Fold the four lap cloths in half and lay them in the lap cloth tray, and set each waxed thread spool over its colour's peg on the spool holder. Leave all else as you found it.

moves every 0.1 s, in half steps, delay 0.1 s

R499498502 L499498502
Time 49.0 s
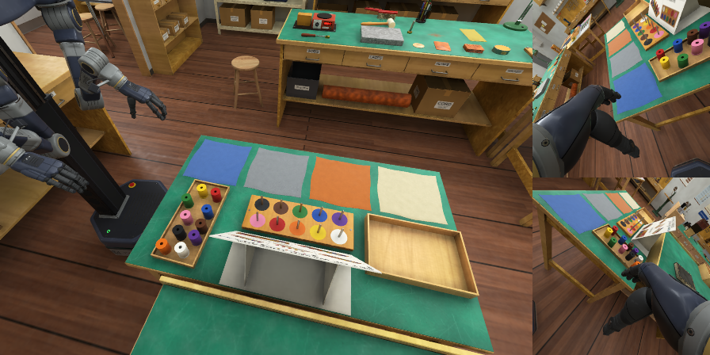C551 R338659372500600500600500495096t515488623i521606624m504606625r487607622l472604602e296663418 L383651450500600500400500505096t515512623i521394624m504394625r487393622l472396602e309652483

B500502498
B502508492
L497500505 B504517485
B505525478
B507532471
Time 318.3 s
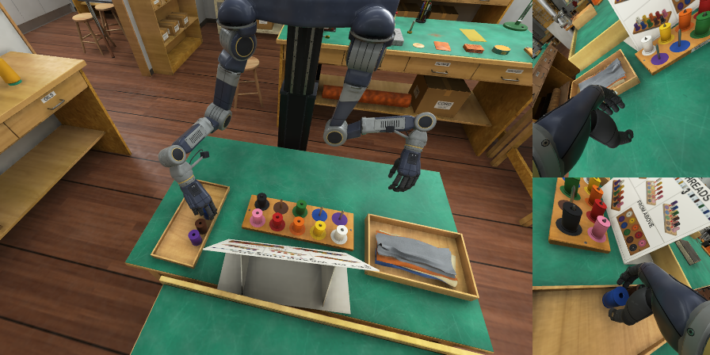C551 R445698372500600500567500426050t515514625i524579625m506579626r490540566l478539559e451658459 L624688398488599503521500598046t515484624i521422625m504422625r487422622l472420609e571662441

Rt500505499i500495500m500495500
Rt500506499i500495500m500495500
Ri500495500m500495500
Ri500495500m500495500
Rt500503500i500495500m500495500
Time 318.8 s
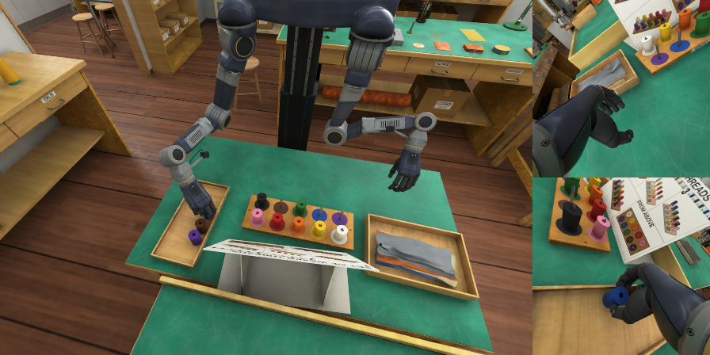C551 R445698372500600500567500426035t515522624i524571625m506571626r490540566l478539559e451658459 L624688398488599503521500598046t515484624i521422625m504422625r487422622l472420609e571662441

Rt500498500i500498500m500499500
Rt500504500m500498499
Rt500509498i499498499m500497498r500501498l501500498
Rt501513498i499496499m500495498r500500497
Rl501501497
Ri500494499m500493498r500500497
Rr500500497l501500498
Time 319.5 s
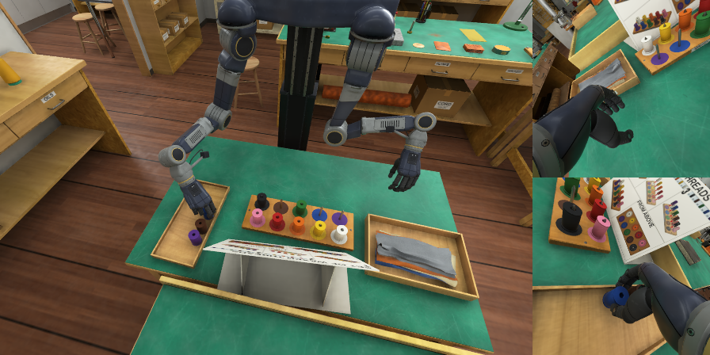C551 R445698372500600500567500426031t516523624i523569625m506569625r490540563l479540557e451658459 L624688398488599503521500598046t515484624i521422625m504422625r487422622l472420609e571662441

Rr500500497l500500498
R502498501r500500497l500500498
R501486503
R501472503t500511498m500494499r500501497l500501498
R499456502e483494497
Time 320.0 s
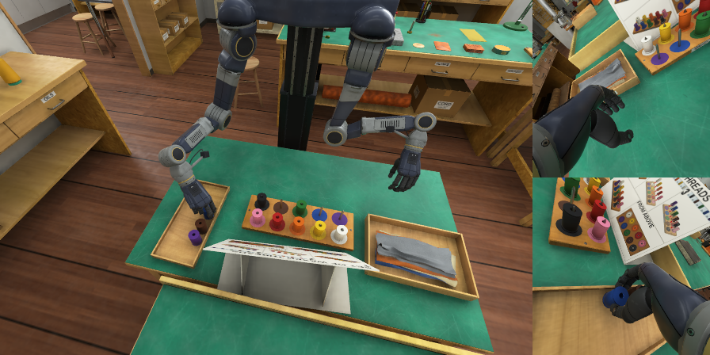C551 R445696372500600500567500426030t516523624i524568625m506569625r490540559l479540554e451658459 L624688398488599503521500598046t515484624i521422625m504422625r487422622l472420609e571662441

R503444502
R515432502r499501499l500501498
R532430500500502500500
R557444501
R575464502500504500500t501512498r500502499
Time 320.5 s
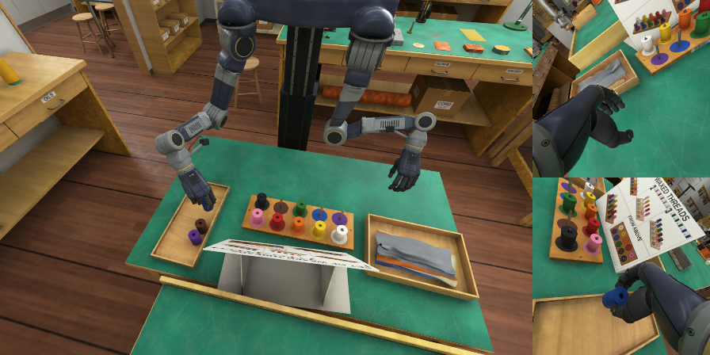C551 R450680371500600500567500425030t515523624i524568625m507569626r490541557l478542551e448657458 L623688398488599503521500598046t515484624i521422625m504422625r487422622l472420609e571663441

R584480503
R587490502500504500500
R585496501500504500500
R585496501498504499500
R585496501498504499500
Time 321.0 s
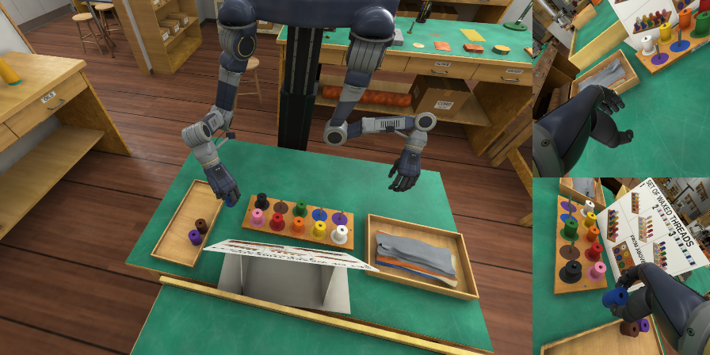C551 R471676371500600500564500423030t515523625i524568625m507569626r490543556l478542551e454659458 L624688398488599503521500598046t515484624i521422625m504422625r487422622l472420609e571663441

R585498501500504500500
R585500501500504500500
R585498501498504499500e505498487
R584498503499504497500
R584500503500504500500
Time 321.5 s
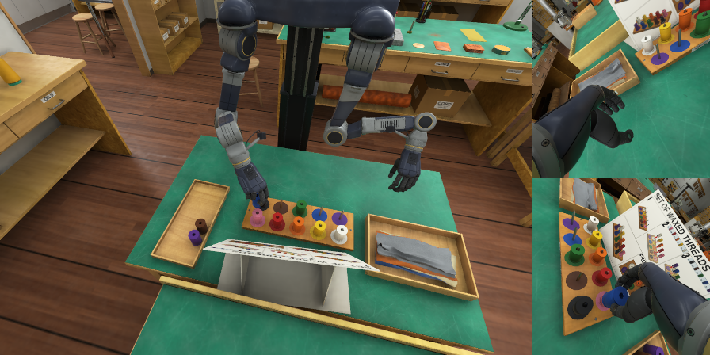C551 R498676371500600500561500420030t515523625i524568625m507569626r490543556l478542551e459659455 L624688398488599503521500598046t515484624i521422625m504422625r487422622l472420609e571662441

R584500503500504500500
R582498502500504500500
R585498501498504499500
R585498501498506499500
R584500503
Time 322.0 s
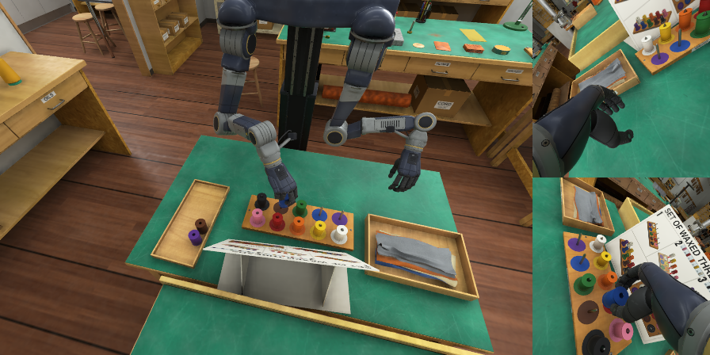C551 R520676371500600500558500418030t515523625i524568625m507569626r490543556l478542551e461658447 L624688398488599503521500598046t515484624i521422625m504422625r487422622l472420609e571662441

R584498503498504499500
R582500502498504499500
R580502502500504500500
R568506502t502512498i499495499m499494498e526482459
R552510502
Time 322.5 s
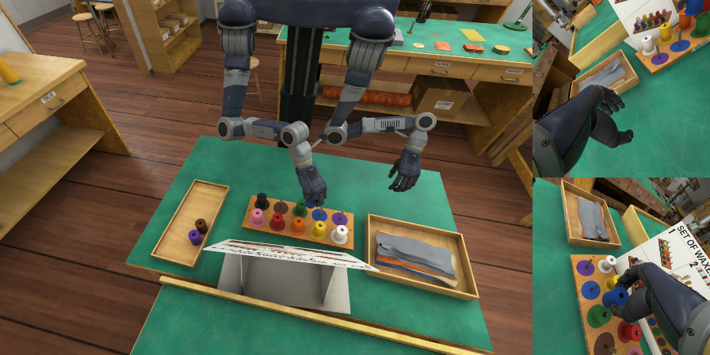C551 R545677371499600500554500416030t515523625i524568625m507569626r490543556l478542551e470652432 L624688398488599503521500598046t515484624i521422625m504422625r487422622l472420609e571663441

R536510502499500497500
R521506503
R509502501
R502500501
hold
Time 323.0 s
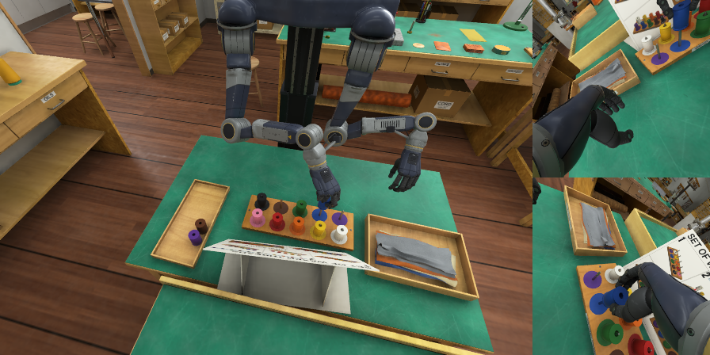C551 R553679370500600500554500416030t517523625i524568626m506569626r490543556l478542551e473651429 L624688398488599503521500598046t515484624i521422625m504422625r487422622l472420609e571663441

hold
R498500503t500511497
R498504503
R497506501
R497508501
R499510502
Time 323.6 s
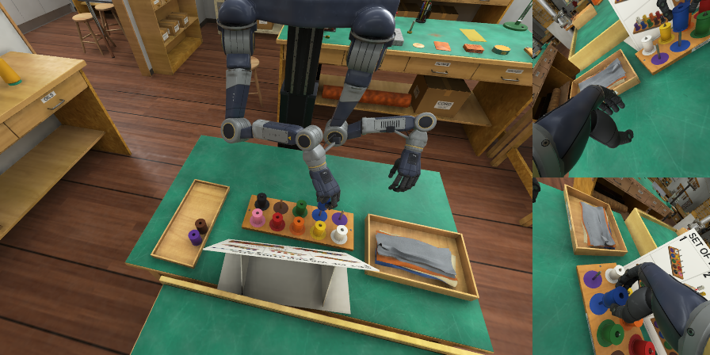C551 R553680370500600500554500416030t516523624i524568626m506569626r490543556l478542551e473651430 L624688398488599503521500598046t515484624i521422625m504422625r487422622l472420609e571663441

R499512502
R498514503
R498518503
R498522503
R499524502
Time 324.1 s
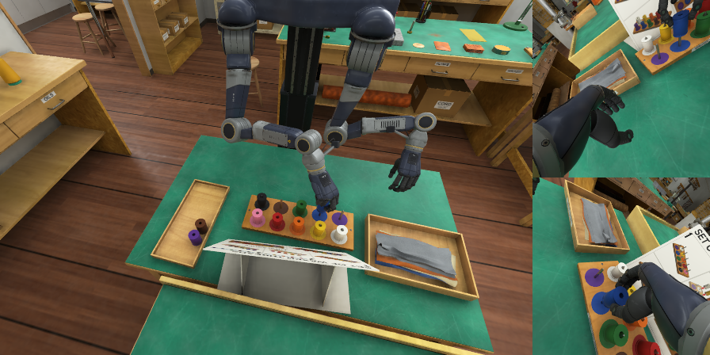C551 R553685370500600500554500416030t516523624i524568626m506569626r490543556l478542551e473652431 L624688398488599503521500598046t515484624i521422625m504422625r487422622l472420609e571663441

R499526502
R499526502
R499524502t499511498
R498522503
R498516503
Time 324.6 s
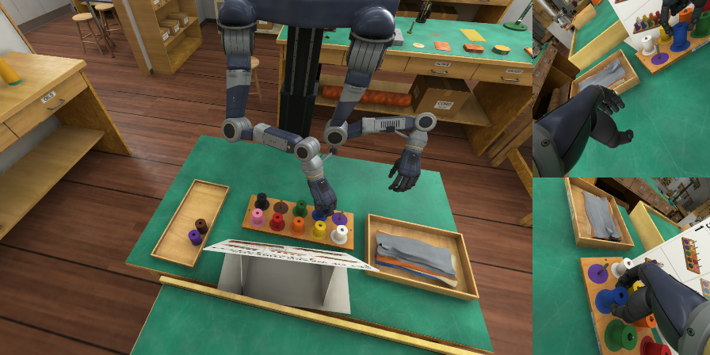C551 R553693370500600500554500416030t515523624i524568625m506569626r490543556l478542551e473654434 L624688398488599503521500598046t515484624i521422625m504422625r487422622l472420609e571663441

R499512502
R499508502
hold
R499500502
hold
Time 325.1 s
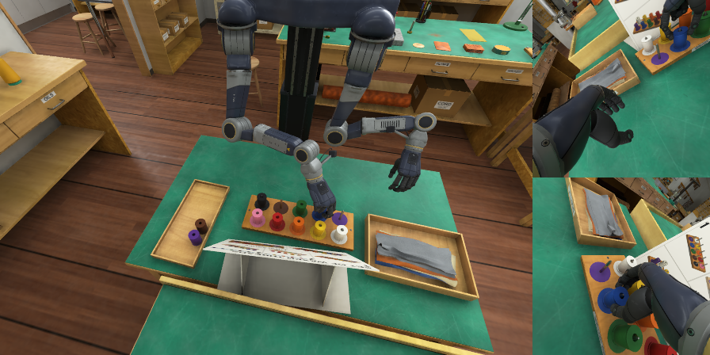C551 R553695370500600500554500416030t515523624i524568625m506569626r490543556l478542551e473654435 L624688398488599503521500598046t515484624i521422625m504422625r487422622l472420609e571663441

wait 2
Rt500506499i500498499m500497499
Rt500501500i500499500m500499500
Rt500499500i500502500m500502500
Rt500497500i500503500m500503500
Rt500496500i500504500m500504500
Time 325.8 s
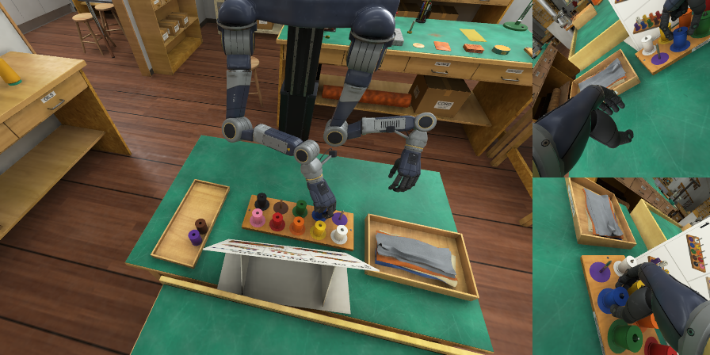C551 R553695370500600500554500416034t515521625i524570625m506571626r490543556l478542551e473654435 L624688398488599503521500598046t515484624i521422625m504422625r487422622l472420609e571663441

Rt500493500i500509500m500508500r500499502l500499501
Ri500508500m500508500r500500504l501497503
Rm500505499r500499504l501498505
Rr500498506
Rr500498505l500500502
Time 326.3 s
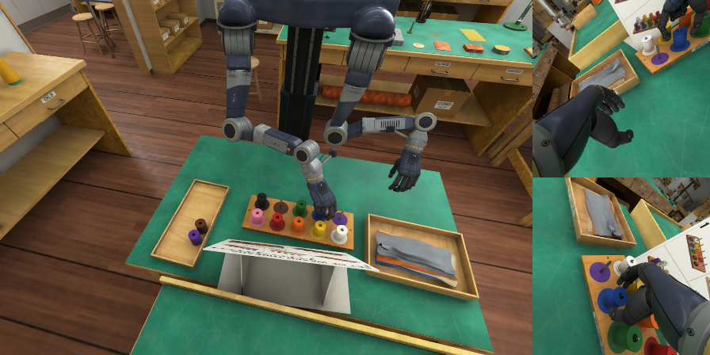C551 R553695370500600500554500416050t515514625i524579625m506579625r490542560l479539555e473654435 L624688398488599503521500598046t515484624i521422625m504422625r487422622l472420609e571663441

Rr500500503l500500502
Rr500500502
Rr500500502l500500502
Rl500500502
hold
R498492503l501500502
R498480503
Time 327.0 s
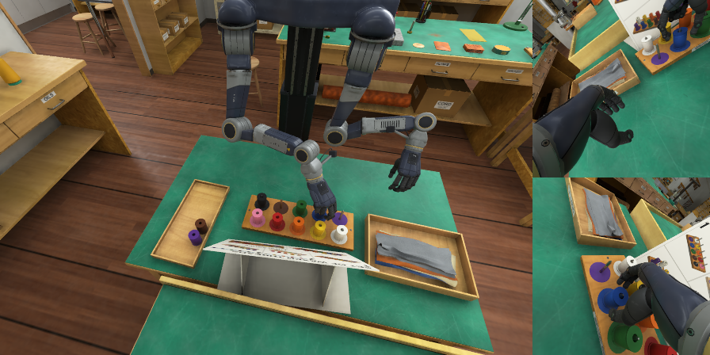C551 R553695370500600500554500416050t515514625i524579625m506579625r490541566l478539558e473654435 L624688398488599503521500598046t515484624i521422625m504422625r487422622l472420609e571663441

R495466501
R486456501
R467456502500498500500e479498500
R441466503500496500500
R423480501500494500500
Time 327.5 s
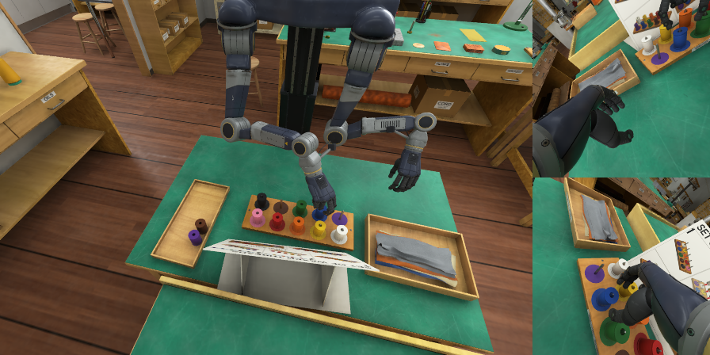C551 R547685370500600499555499416050t515514625i524579625m506579625r490541566l479539560e468654436 L624688398488599503521500598046t515484624i521422625m504422625r487422622l472420609e571663441

R417490500500492500500
R415496499502492501500
R415498499502492501500
R416498497500492500500
R417498496499492502500
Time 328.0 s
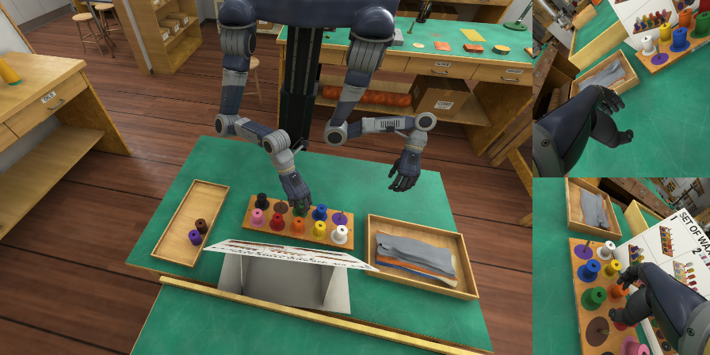C551 R526683370500600500560500420050t515514625i524579625m506579625r490541566l479539560e462658446 L624688398488599503521500598046t515484624i521422625m504422625r487422622l472420609e571663441

R417498496499492502500
R418498494500492500500e478498517
R418498494502492501500
R416498493502494501500
R417500491500494500500
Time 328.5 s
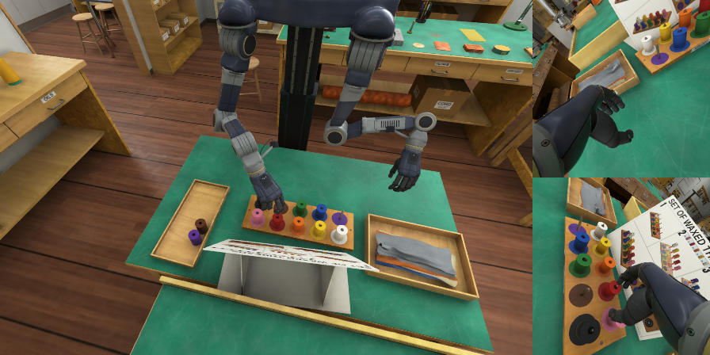C551 R503683368500600500566500425050t515514625i524579625m506579625r490541566l479539560e458659453 L624688398488599503521500598046t515484624i521422625m504422625r487422622l472420609e571662441

R418502489500492500500
R418502489500492500500
R419502488500492500500
R419504488501492503500
R417504487499494502500
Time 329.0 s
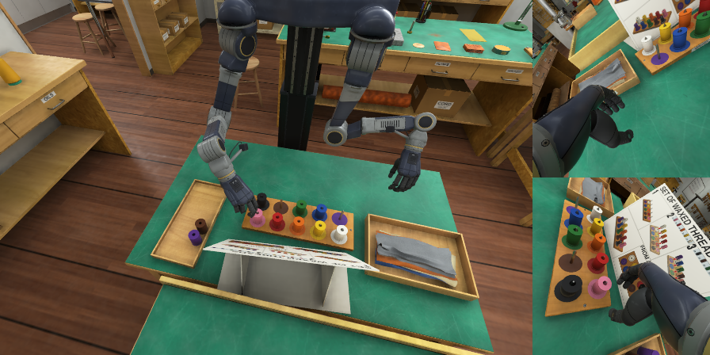C551 R478683364500600500572500430050t515514625i524579625m506579625r490541566l479539560e450656453 L624688398488599503521500598046t515484624i521422625m504422625r487422622l472420609e571662441

R418506485500494500500
R418508485500492500500
R419510483500492500500
R421514484500492500500
R427522483e466474478
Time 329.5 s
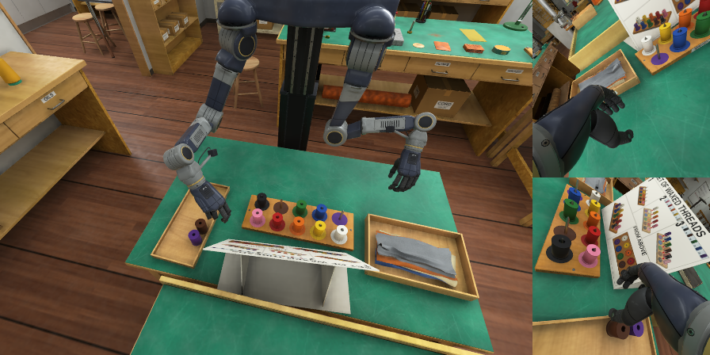C551 R455686360500600500577500436050t515514625i524579625m506579625r490541566l479539560e441650447 L624688398488599503521500598046t515484624i521422625m504422625r487422622l472420609e571662441

R433534484500498500500
R449538489
R478534494
R497526501499500502500
R502520504
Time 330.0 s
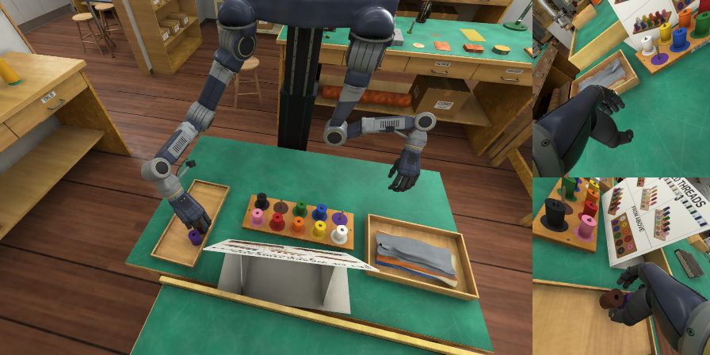C551 R442695356501600500578499437050t515514625i524579625m506579625r490541566l479539560e438647444 L623688398488599503521500598046t515484624i521422625m504422625r487422622l472420609e571663441

R501514503
R502508501
R502504501
hold
hold
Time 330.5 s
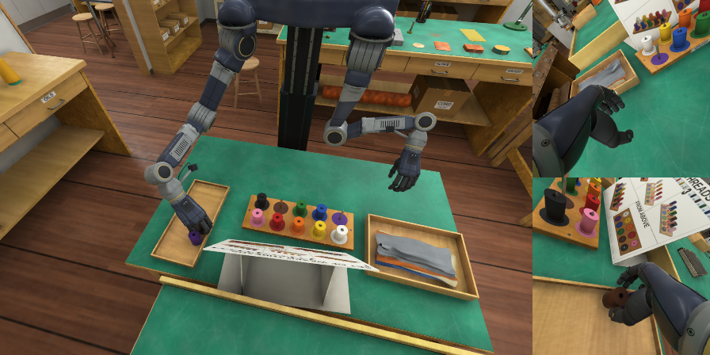C551 R442698356500600500578500437050t515514625i524579625m506579625r490541566l479539560e439647444 L624688398488599503521500598046t515484624i521422625m504422625r487422622l472420609e571663441

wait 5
Rt500505500i500495500m500495500
hold
Rt500505500i500495500
Rt500505500i500495500m501495500
Rt500504500i500495500
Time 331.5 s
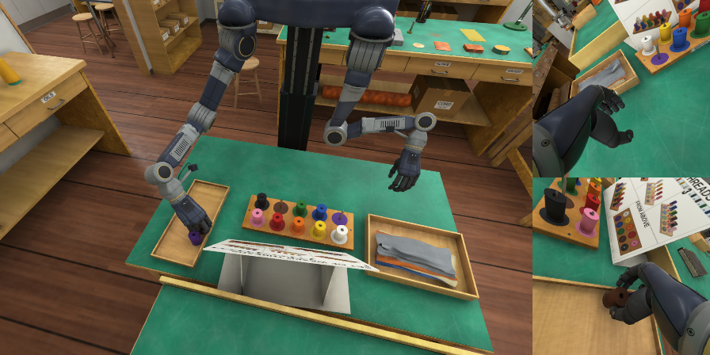C551 R442698356500600500578500437040t515519625i524574625m506574625r490541566l479539560e439647444 L624688398488599503521500598046t515484624i521422625m504422625r487422622l472420609e571663441

Rt500504500i500495500m500495500
Rt500505500i500495500m500495500
Rt500500499i500497500m500495500
Rt500504499m500499499
Rt501509498i499497499m500498499r500500498l500500498
Rt501514497i499496498m500497498r500500497
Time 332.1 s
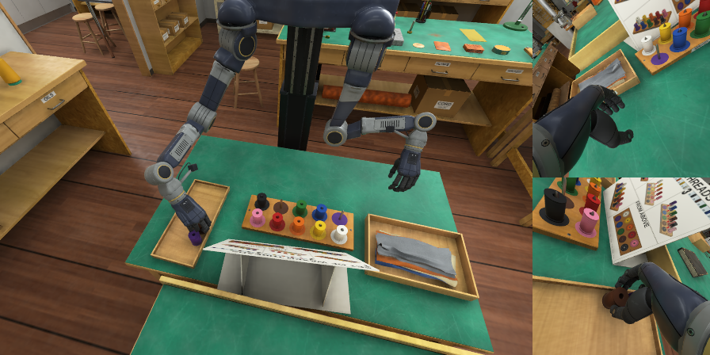C551 R442698356500600500578500437033t515521624i524568626m506569625r490541566l479539560e439647444 L624688398488599503521500598046t515484624i521422625m504422625r487422622l472420609e571663441

Ri499495499l501500497
Rt501512498i499493499m500495499r500500497l501500497
Rr500500497
Rt501511498i499493498l500500498
Rr500500497l500500498
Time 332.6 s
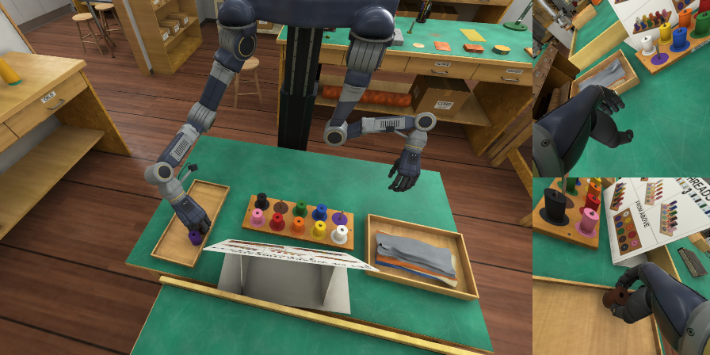C551 R442698356500600500578500437031t515523624i524569626m507569625r490541561l479539555e439647444 L624688398488599503521500598046t515484624i521422625m504422625r487422622l472420609e571663441

hold
R502492501r500501497l500501498
R502480501
R501464503
R501448503m499495498r499501498l500501498
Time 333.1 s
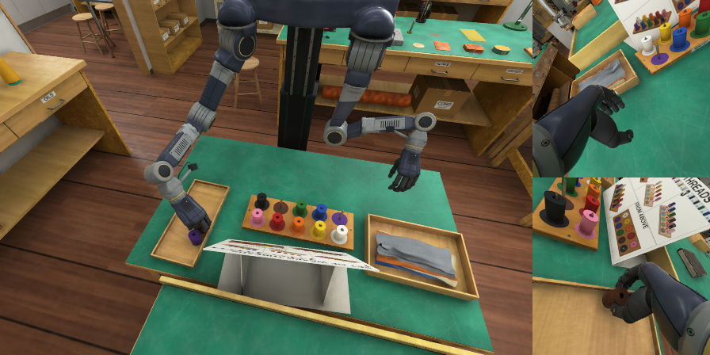C551 R443696356500600500578500437031t515523624i524569625m507569625r490541558l479540553e439647444 L624688398488599503521500598046t515484624i521422625m504422625r487422622l472420609e571663441

R507438504
R520430509500502500500
R540436514500506500500
R562454520500510500500
R575472525501510498500e520520521
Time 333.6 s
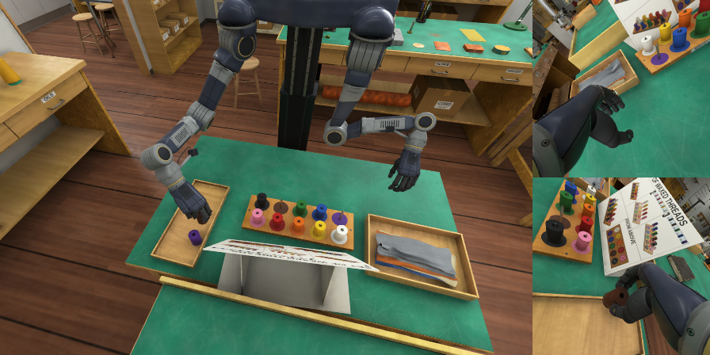C551 R449679358500600499576500435031t515523624i524569625m506569625r490542556l478541551e439649446 L623688398488599503521500598046t515484624i521422625m504422625r487422622l472420609e571663441

R579484527501510498500
R580492526500512500500
R583496525500512500500
R582498527500510500500
R581498528500510500500
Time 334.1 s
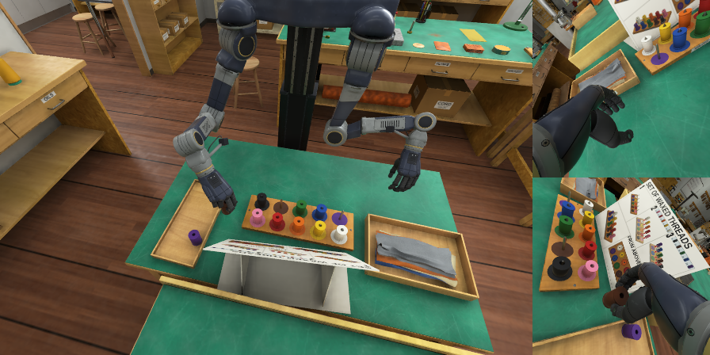C551 R469676364500600499569500427031t515523624i524569625m506569625r490542556l478541551e447654452 L624688398488599503521500598046t515484624i521422625m504422625r487422622l472420609e571662441

R579498527501510498500
R580500526501512498500
R580500526500512500500
R579500527500510500500
R579500527500510500500
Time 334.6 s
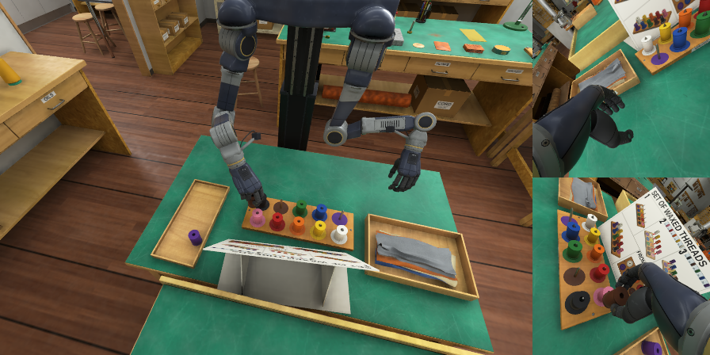C551 R494676372500600500560500420031t515523624i524569625m506569625r490542556l478541551e459660458 L624688398488599503521500598046t515484624i521422625m504422625r487422622l472420609e571662441

R580500526500510500500
R572504523500508500500
R557510521t500511498r500501500l500501500
R541512517e505502503
R528508512498502499500e502500501
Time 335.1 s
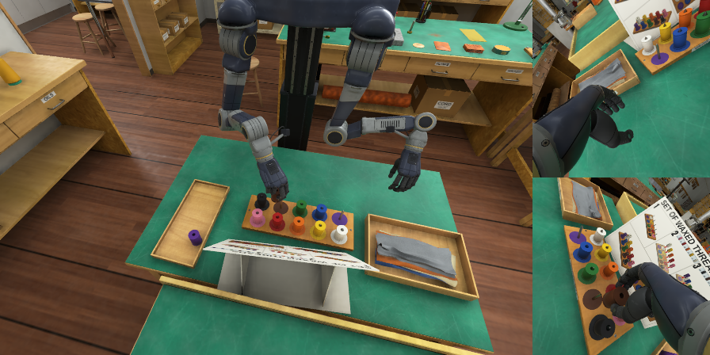C551 R512677377500600500554500416031t515523624i524569625m506569625r490542556l478541551e463661459 L624688398488599503521500598046t515484624i521422625m504422625r487422622l472420609e571662441

R515504506
R507502504
hold
hold
hold
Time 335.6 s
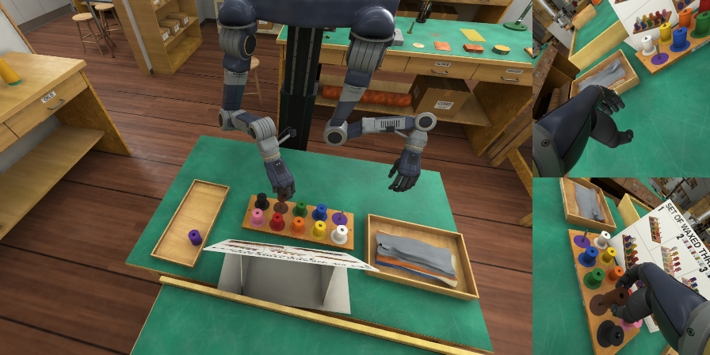C551 R516679379500600500553500415031t514523624i524569625m506569625r490543556l478542551e463661459 L624688398488599503521500598046t515484624i521422625m504422625r487422622l472420609e571663441

hold
hold
R496498502
hold
hold
R499500502
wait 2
R501500503
R501504503
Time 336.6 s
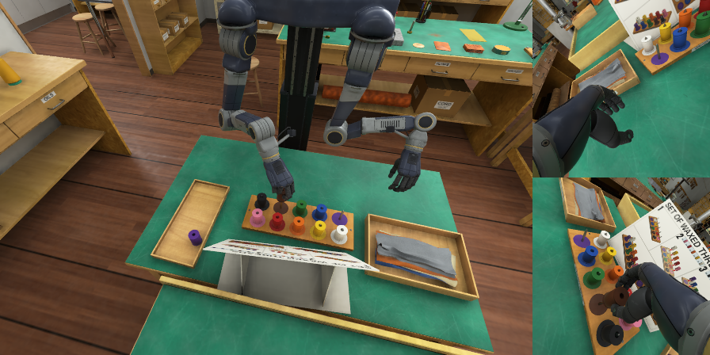C551 R516679379500600500553500415031t514523624i524569625m506569625r490543556l478542551e464661459 L624688398488599503521500598046t515484624i521422625m504422625r487422622l472420609e571663441

R499508502
R499508502
R499510502
R499512502
R499514502
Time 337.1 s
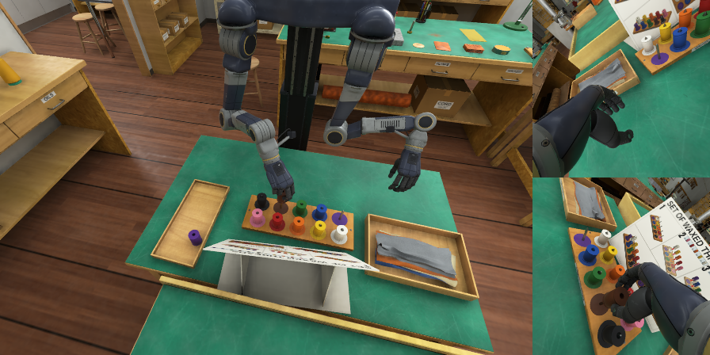C551 R516681379500600500553500415031t514523624i524569625m506569625r490543556l478542551e465662461 L624688398488599503521500598046t515484624i521422625m504422625r487422622l472420609e571663441

R499518502
R498522503
R499524502
R501526503
R501528503
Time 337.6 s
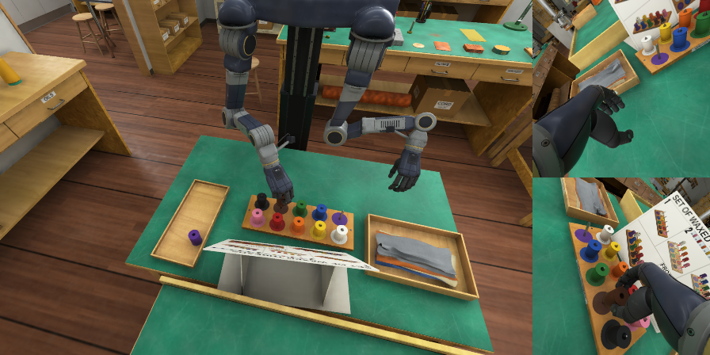C551 R516688379500600500553500415031t514523624i524569625m506569625r490543556l478542551e467662465 L624688398488599503521500598046t515484624i521422625m504422625r487422622l472420609e571663441

R499526502
R499522502
R499518502
R499514502
R499508502
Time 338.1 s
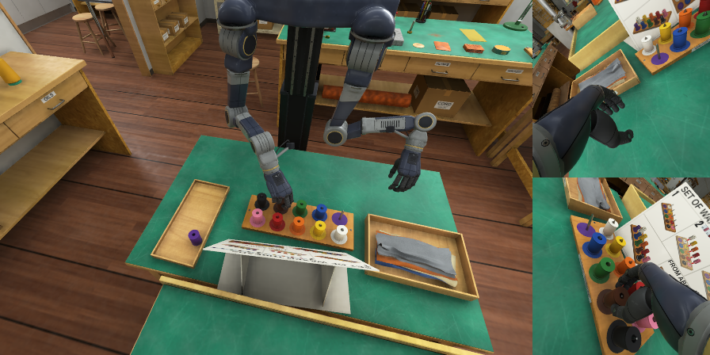C551 R516694379500600500553500415031t514523624i524569625m506569625r490543556l478542551e469663468 L624688398488599503521500598046t515484624i521422625m504422625r487422622l472420609e571663441

hold
R499500502
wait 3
Rt500506499i499497499m500498499
Rt501500500i500499500m500499500
Rt500498500i500502500m500501500
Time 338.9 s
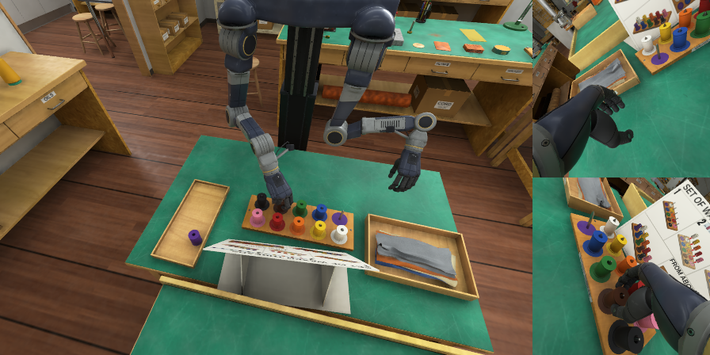C551 R516695378500600500553500415031t514523624i524569625m506569625r490543556l478542551e470663468 L624688398488599503521500598046t515484624i521422625m504422625r487422622l472420609e571663441

Rt500497500i500503500m500503500
Rt500497500i500504500m500504500
Rt500493500i500508500m500508500r500499502l500499501
Rt500495500i500507500m500507500r500499504l501498505
Rl500499503
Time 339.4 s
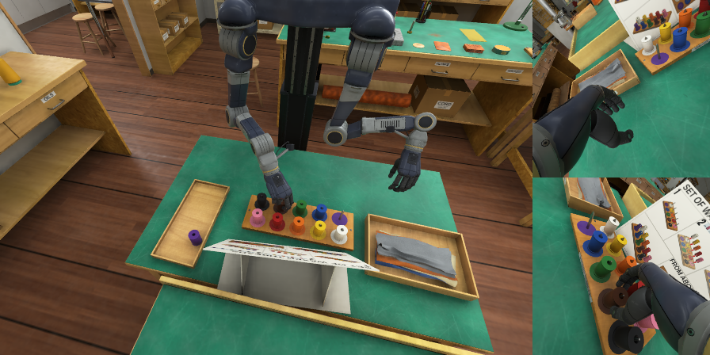C551 R516695379500600500553500415041t515518624i524574625m506574625r490542556l478542551e470663468 L624688398488599503521500598046t515484624i521422625m504422625r487422622l472420609e571662441

Ri500502500r500499506l501498505
Rm501501500l501499504
Rr500499505
Rr500500502
Rr500500502l500500501
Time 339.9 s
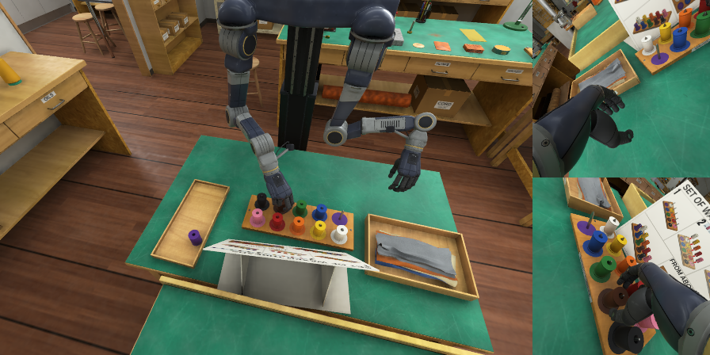C551 R516695378500600500553500415049t514515624i524579625m506579625r490541564l479539558e470663468 L624688398488599503521500598046t515484624i521422625m504422625r487422622l472420609e571663441

Rr500500501l500500501
hold
R498492503
R498480503
R495466501
R487456499
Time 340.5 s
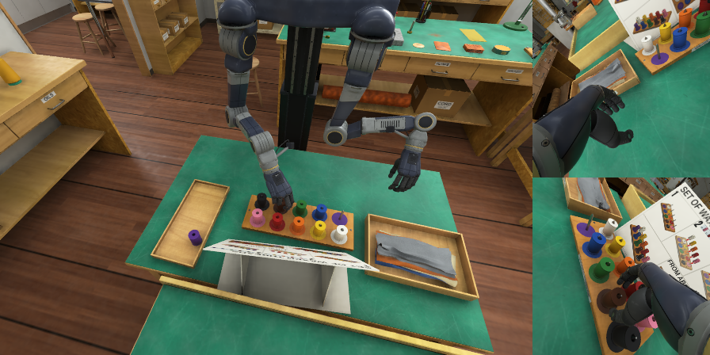C551 R516692379500600500553500415050t514514624i524579625m507579625r490540566l479539559e469663468 L624688398488599503521500598046t515484624i521422625m504422625r487422622l472420609e571663441

R469456494500502500500
R443466487500504500500
R422478483500506500500
R417490480500506500500
R418496478500506500500
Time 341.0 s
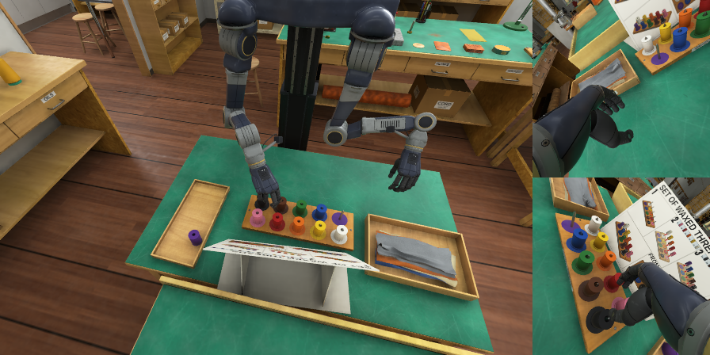C551 R499683374500600499550499413050t514514624i524579625m507579625r490540566l479539559e466662465 L624688398488599503521500598046t515484624i521422625m504422625r487422622l472420609e571663441

R419498476500508500500
R420496474502508501500e466492483
R421498473502508501500
R420498470500508500500
R424500467498506499500
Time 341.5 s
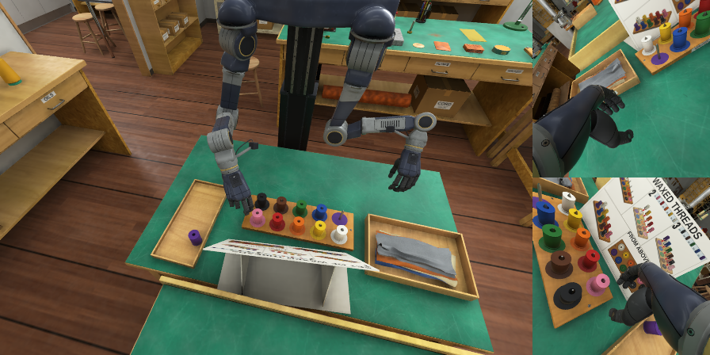C551 R477683366500600500543500410050t514514624i524579625m507579625r490540566l479539559e458660460 L624688398488599503521500598046t515484624i521422625m504422625r487422622l472420609e571662441

R424502467499506502500
R425504466499508502500
R426506464500508500500
R427508462500508500500
R428510461497508501500
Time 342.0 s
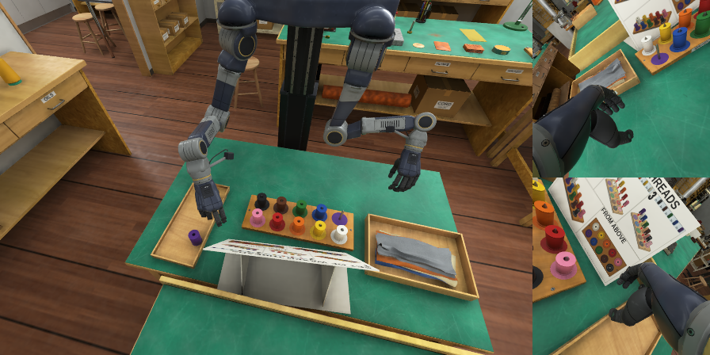C551 R456685356500600500537500407050t514514624i524579625m507579625r490540566l479539559e448655453 L624688398488599503521500598046t515484624i521422625m504422625r487422622l472420609e571662441

R431516460497506501500
R435526460500506500500
R439536462
R456538472
R479532488
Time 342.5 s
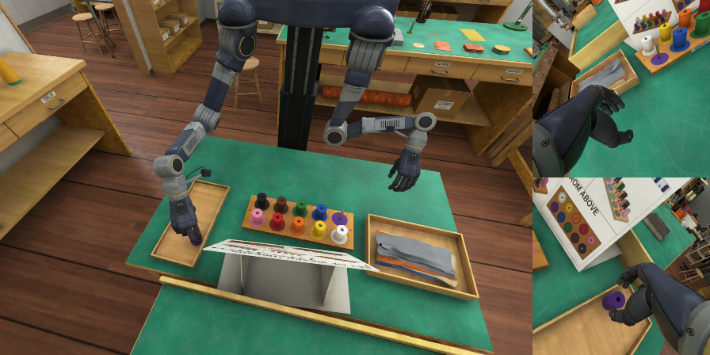C551 R439693345501600501533500406050t514514624i524579625m507579625r490540566l479539559e442649444 L623688398488599503521500598046t515484624i521422625m504422625r487422622l472420609e571662441

R498526499
R502520504
R502514504
R501510503
hold
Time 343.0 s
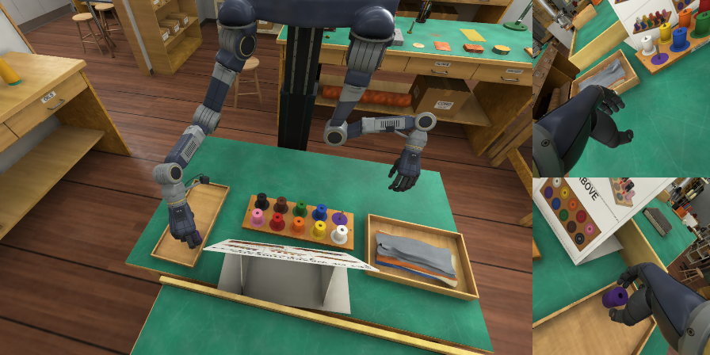C551 R438698345500600500533500406050t514514624i524579625m507579625r490540566l479539559e443650444 L624688398488599503521500598046t515484624i521422625m504422625r487422622l472420609e571662441

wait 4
R502498501
hold
hold
R501498503
hold
Rt501504500i500496500m500496500
Rt501505500i500495500m500495500
